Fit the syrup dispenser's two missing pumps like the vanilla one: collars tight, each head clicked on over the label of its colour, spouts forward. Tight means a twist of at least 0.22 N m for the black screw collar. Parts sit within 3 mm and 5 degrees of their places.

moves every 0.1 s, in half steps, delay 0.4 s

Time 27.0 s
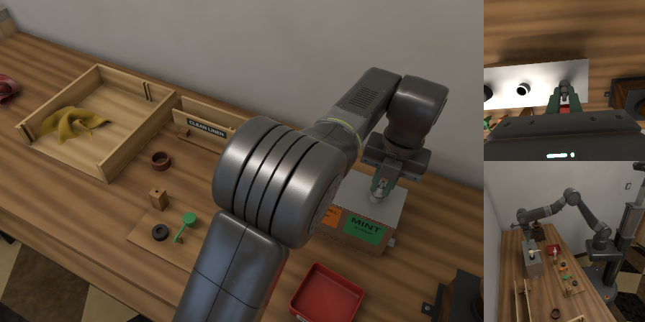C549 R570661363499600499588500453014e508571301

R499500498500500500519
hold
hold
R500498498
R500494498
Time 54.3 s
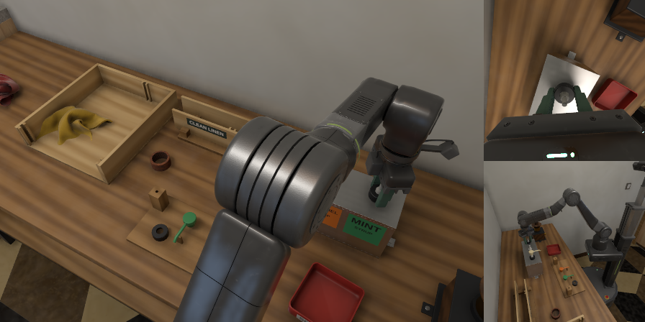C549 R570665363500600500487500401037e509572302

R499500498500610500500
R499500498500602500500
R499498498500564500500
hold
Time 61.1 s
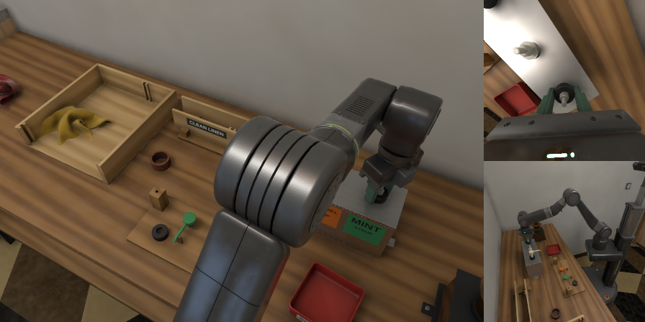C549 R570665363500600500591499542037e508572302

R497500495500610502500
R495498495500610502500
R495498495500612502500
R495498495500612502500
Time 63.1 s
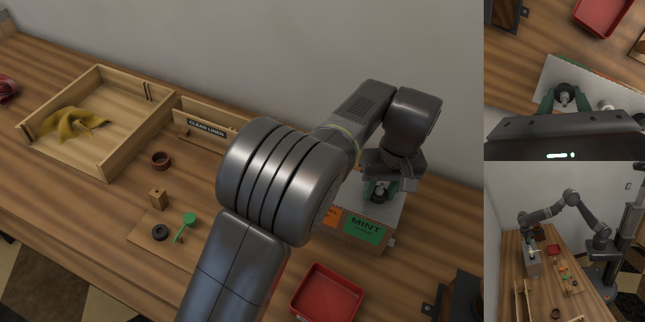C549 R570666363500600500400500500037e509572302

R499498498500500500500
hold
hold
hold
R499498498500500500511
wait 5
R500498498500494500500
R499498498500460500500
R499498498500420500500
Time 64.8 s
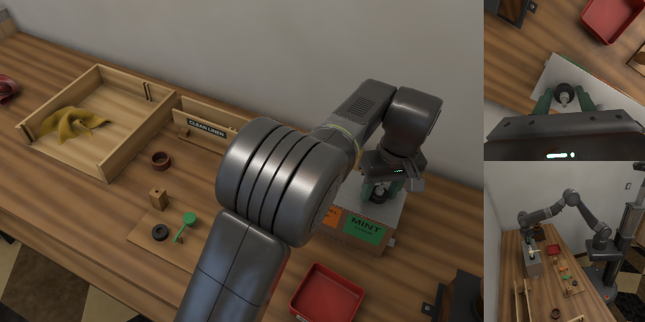C549 R570665363500600500402500479048e509572302

R498498500500396500500
R499498498500396500500
R499498498500396500500
R500498498500396500500
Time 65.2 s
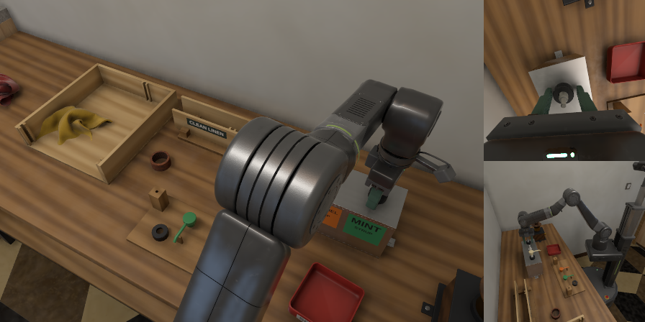C549 R570666363500600500446500416048e509572302

R500498498500396500500
R499498498500396500500
R499498498500396500500
R499498498500396498500
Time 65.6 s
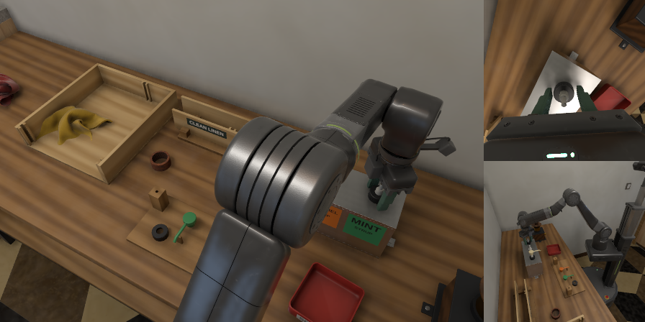C549 R570666363500600500522500402048e509572302

R500500498500396498500
R499498498500396500500
R499498498500396500500
R500498498500396500500
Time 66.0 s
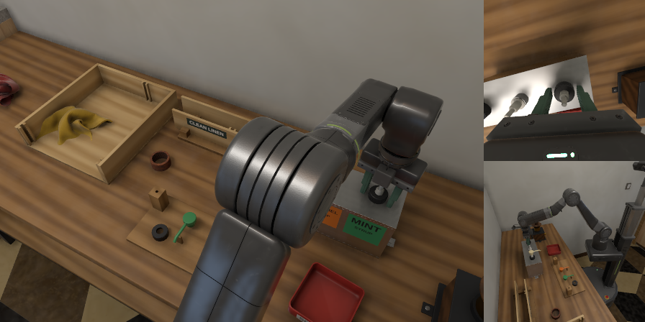C549 R570665363500600500585500447048e509572302

R500498498500396500500
R499500498500396500500
R499498498500396500500
R498498500500400500500
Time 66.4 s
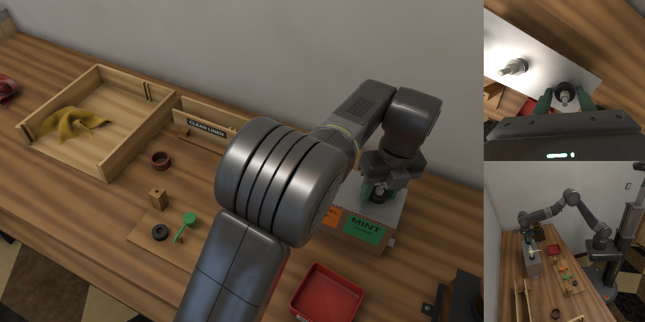C549 R570666363500600500597500523048e509572302

R498498500500436500500
R499498498500476500500
hold
R500498498500500500485
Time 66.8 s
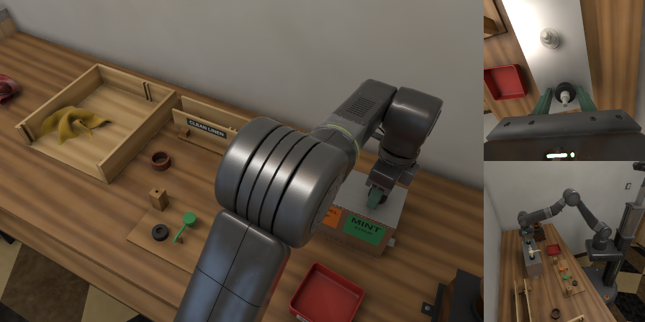C549 R570665363500600500553500585048e509572302

hold
hold
hold
hold
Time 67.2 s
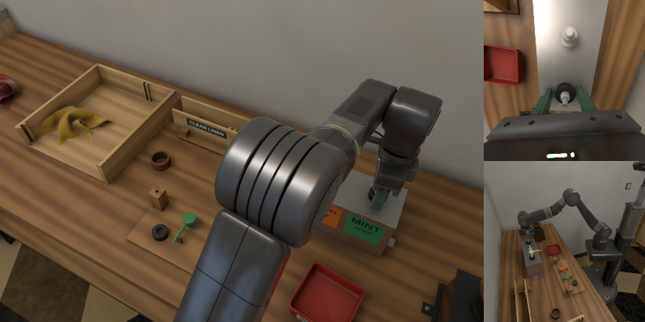C549 R570665363500600500535501594048e509572302

R497498495500500500493
R499498496500506500500
R499498496500542500500
R499498496500582500500
R497498495500602500500
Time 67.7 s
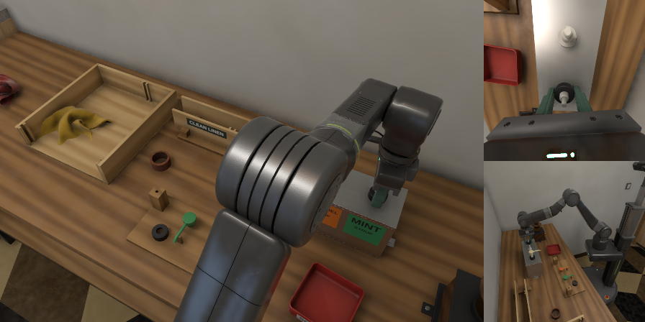C549 R570666363500600500535500594037e509572303

R497500495500608500500
R497500495500610500500
R497500495500610500500
R497500495500608500500
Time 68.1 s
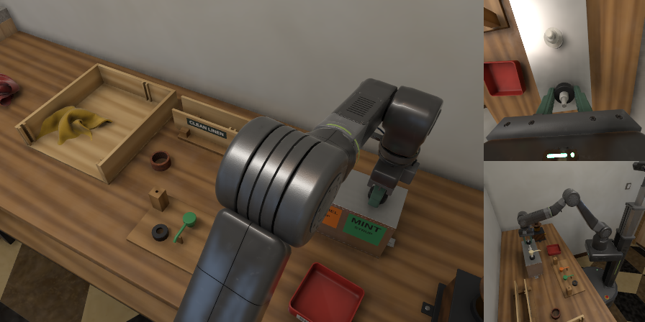C549 R570666363500600500562500579037e509572302

R497500495500608500500
R497500495500608500500
R497500495500608500500
R497500495500608500500
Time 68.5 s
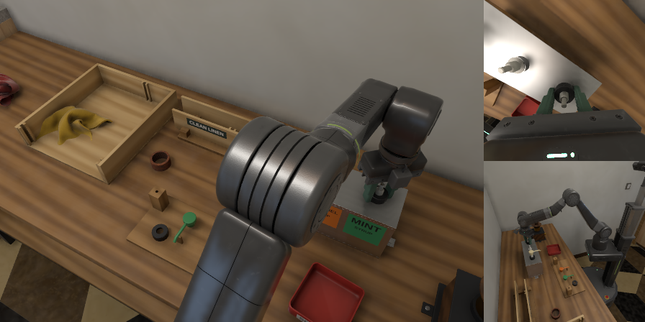C549 R570666363500600500600500509037e509572302

R497500495500610500500
R497500495500610500500
R497500495500608500500
R497498495500608500500
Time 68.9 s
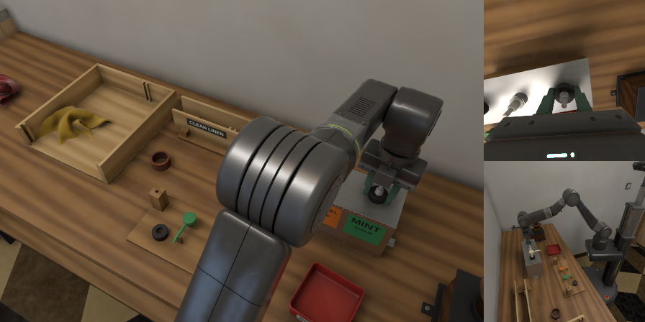C549 R570666363500600500576500435037e509572302

R497498495500608500500
R497498495500608500500
R497498497500606500500
R497498497500586500500
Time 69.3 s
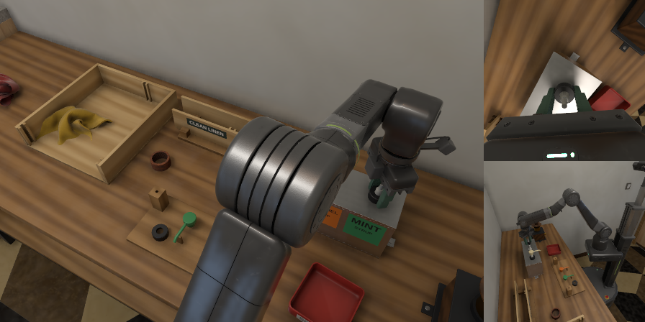C549 R570666363500600500504500400037e509572302

R497498497500564500500
R497498497500552500500
R497498497500546500500
R497498497500532500504
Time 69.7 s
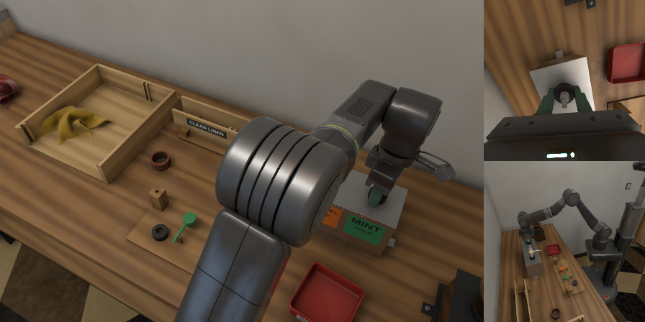C549 R570666363500600500431500427037e509572302

R497498495
hold
hold
hold
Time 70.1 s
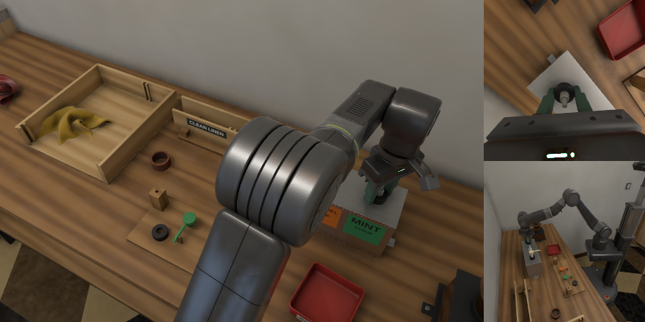C549 R570666363500600500408500460037e509572303

hold
hold
R499498498500500500500
hold
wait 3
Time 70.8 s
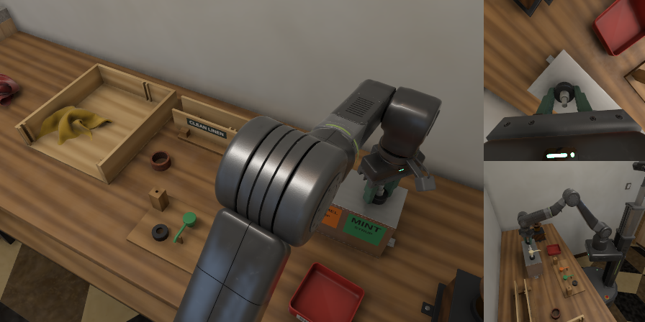C549 R570666363500600500406500465037e509572303

hold
hold
hold
R499498498500500500515
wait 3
R500496498
R499478498500504500500
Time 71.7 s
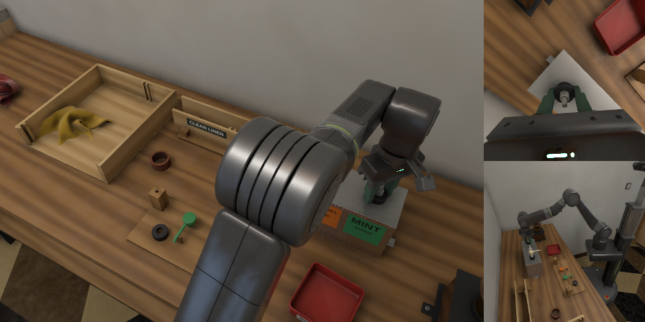C549 R570666363501600500406500465038e509572303

R497454495500502500506
R497424495500486500500
R493406496500470500500
R474402498500462500500
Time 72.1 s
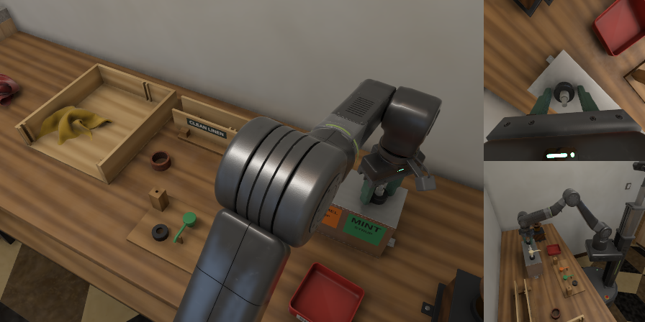C549 R570665363500600500406500465052e509572303

R450416496500458502500
R423448496500454502500
R402480495500454500500
R392502495500456500500
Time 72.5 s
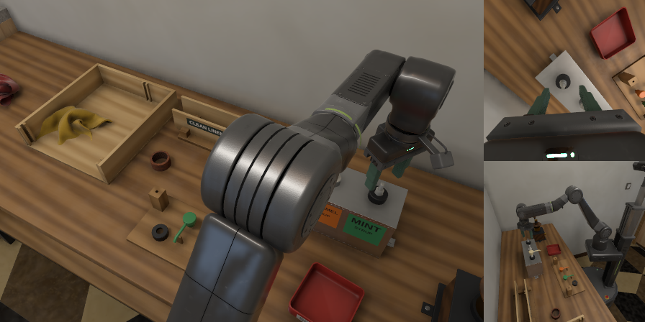C549 R569648363501600500412500453058e506568299

R391512492500456500500
R393518493500454500500
R392518495500454500500
R392516495500456502500
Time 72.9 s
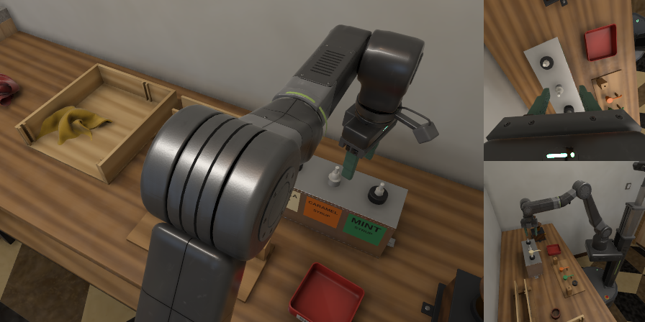C549 R551639362500600500433500426058e496560293

R392514495500456502500
R395516493500454502500
R393516493502454500500
R393516493502456500500
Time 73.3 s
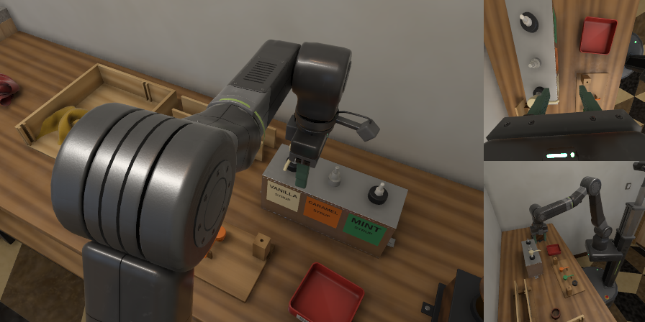C549 R527643362501600500463500407058e484553287

R393516493500456502500
R394516495500454502500
R394518495500454500500
R395522493500456500500
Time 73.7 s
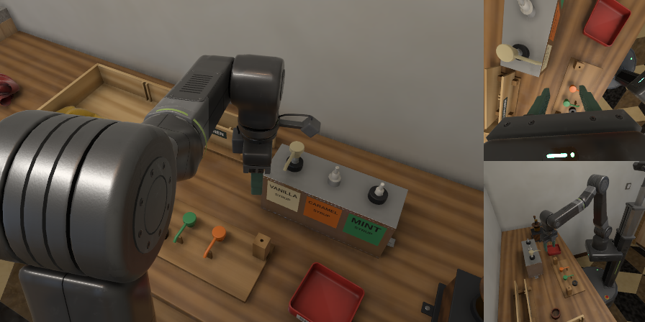C549 R503647361501600500497500400058e474550283

R397528492500456502500
R405542494500456502500
R413556496500454502500
R425572496500454502500
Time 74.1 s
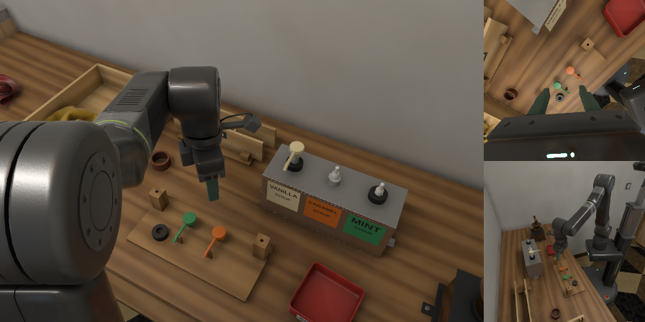C549 R480651360501600500531500405058e465548281

R437584495502456500500
R456592496502456500500
R470594497500458502500
R486582499500466502500
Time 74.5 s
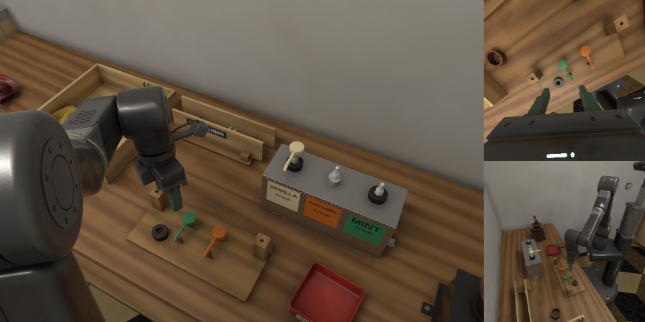C549 R459662360500600499562499421058e458550283

R494562499502474500500
R500536498
R501518496
R500506498500500500500
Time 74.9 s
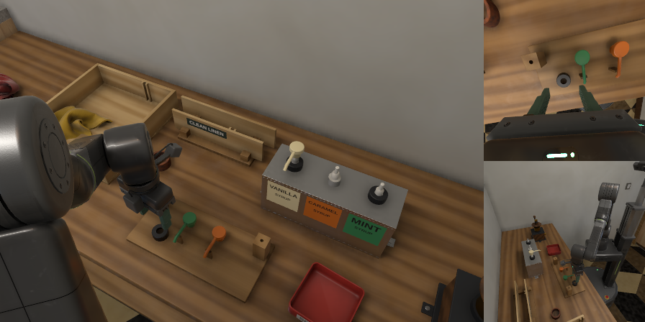C549 R450683360500600499584499445058e451556294

hold
hold
hold
hold
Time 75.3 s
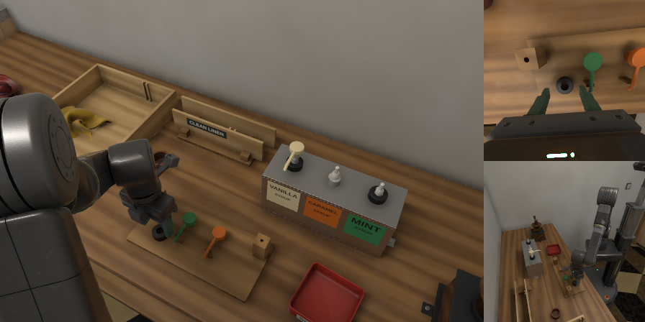C549 R450690359500600500588500452058e449560300

R502498499
hold
R502500499
R502500499
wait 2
R500510500
R502522500
R502528499
R502524499
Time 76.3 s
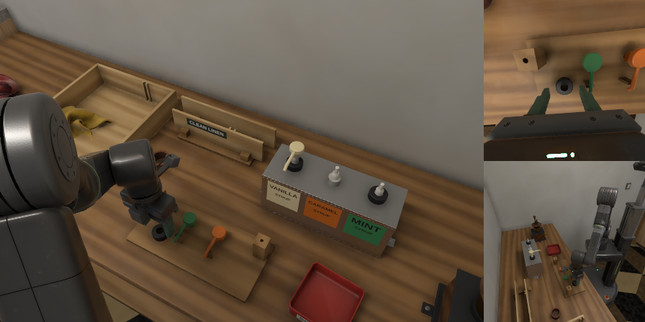C549 R450690360500600500588500452058e449560300

R500518498
R500510498
R500504498
hold
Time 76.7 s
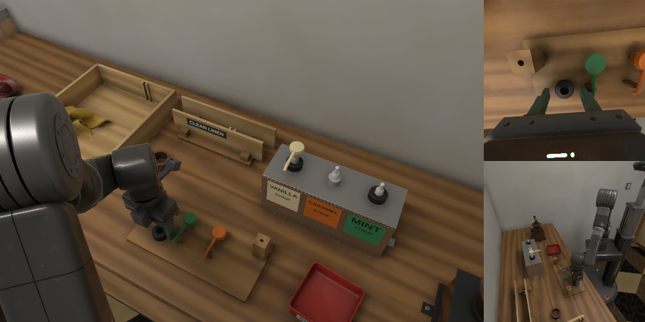C549 R450694360500600500588500452058e448562303

hold
R500498498500500500476
hold
hold
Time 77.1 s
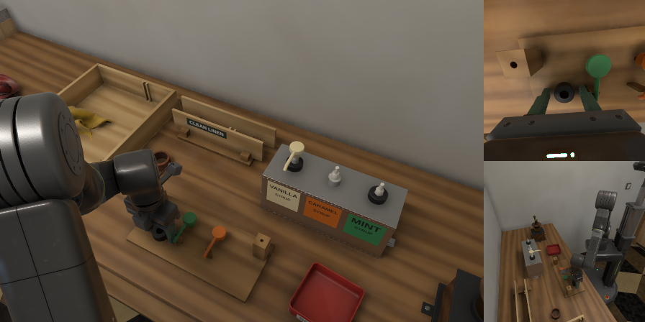C549 R450697360500600500588500452058e448564305

hold
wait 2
R500498498500500500496
hold
hold
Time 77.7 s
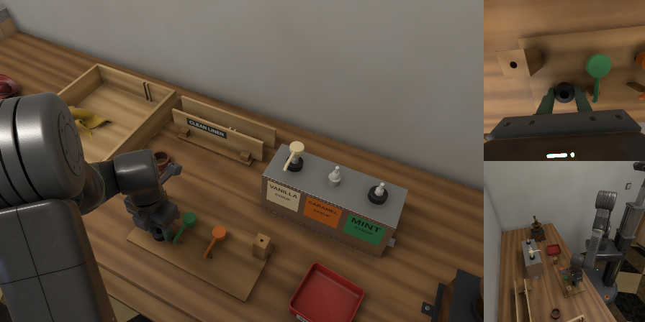C549 R450697360500600500588499452037e448564305

R500480498502492500500
R502454499502482500500
R508426500500466500500
R516408502498452500500
R526402502500444500500
R538404503500442500500
R554410507500442500500
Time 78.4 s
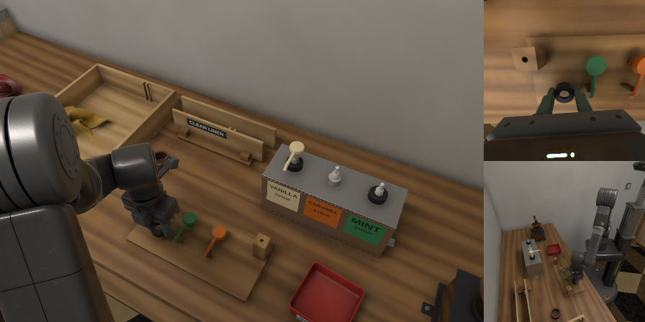C549 R451691360500600500592500461037e449561301

R568418510498442500500
R580430511500444500500
R587442513500444500500
R594454512500442498500
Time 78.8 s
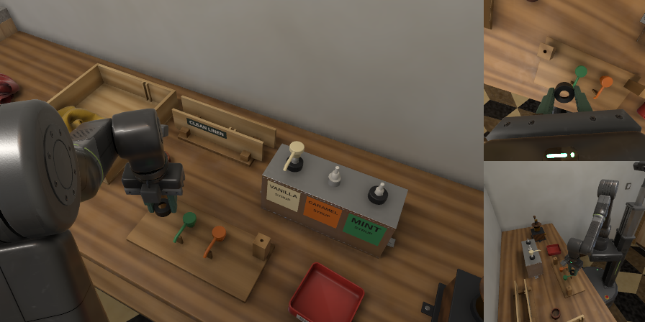C549 R457669361500600500600500503037e454553290

R598462513500442498500
R600468513500442498500
R602472514500442498500
R602472514500442500500
